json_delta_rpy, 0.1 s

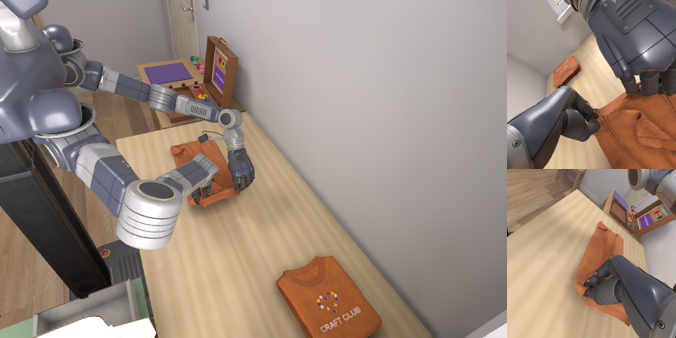R 343 -169 82, 0 -4 -100, 12 99 -4, 0, tips 14 38 126, 22 51 126, 4 54 126, -13 48 122, -28 49 110. L 485 -185 82, 0 -4 -100, 11 99 -4, 1, tips 15 -33 124, 21 -49 125, 4 -49 126, -13 -47 122, -28 -49 109. Base. Camera 198 -840 828, 35 65 -68, 90 -44 4

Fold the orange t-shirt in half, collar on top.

{"right": {"position": {"x": 0.4, "y": 9.5, "z": 12.2}, "rotation": {"roll": -0.8, "pitch": 0.1, "yaw": 0.2}}, "left": {"position": {"x": 0.0, "y": 10.6, "z": 11.5}, "rotation": {"roll": -0.7, "pitch": 0.3, "yaw": 0.3}, "grip": 0.00}}
